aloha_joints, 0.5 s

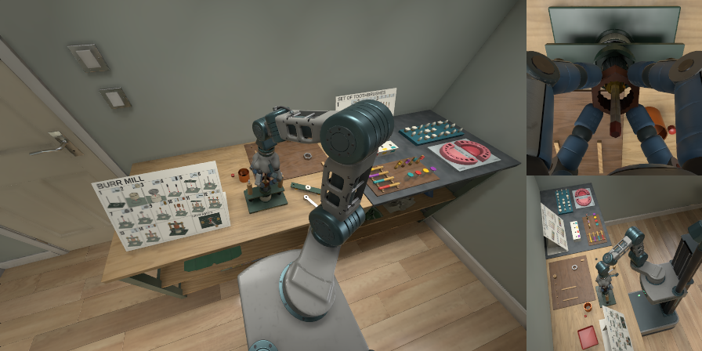R joints 44 -66 4 119 0 56 -23, 469 9 972, 0 0 -100, 70 72 0, 40, tips 0 -29 156, 30 0 157, 0 31 157, -29 0 157. Torso joints 593. Base. Head -15 50. Camera 14 143 1561, 62 -17 -76, -26 -97 0
[0.760, -1.160, 0.078, 2.083, -0.004, 0.979, -0.393, 0.25, 0.000, -0.029, 0.156, 0.030, 0.000, 0.157, 0.000, 0.031, 0.157, -0.029, 0.000, 0.157, 0.593, 0.000, 0.000, 0.000, -0.264, 0.871]

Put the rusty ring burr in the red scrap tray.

[0.759, -1.166, 0.033, 1.854, -0.006, 1.253, -0.455, 0.16, 0.000, -0.017, 0.152, 0.009, 0.000, 0.148, -0.001, 0.008, 0.147, -0.009, 0.001, 0.148, 0.594, 0.000, 0.000, 0.000, -0.265, 0.870]
